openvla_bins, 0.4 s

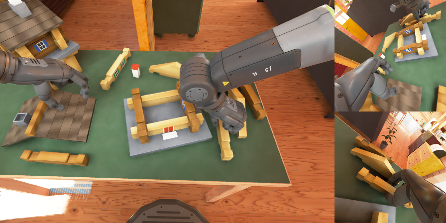R 164 36 497, 1 55 83, 100 2 -2, 17, tips 15 31 124, 24 63 125, 6 63 125, -10 40 62, -21 40 56. L -247 -32 428, 0 55 83, -72 58 -38, 48, tips 15 -16 124, 24 -78 125, 7 -78 125, -9 -40 66, -21 -39 59. Base. Camera 458, 0 -55 -83

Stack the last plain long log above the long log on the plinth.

123 110 103 128 124 122 6 126 118 135 129 133 131 129 133 131 128 128 125 128 128 126 128 128 128 128 128 128 126 128 128 128 128 128 128 128 128 128 128 128 128 128 128 128 128 128 128
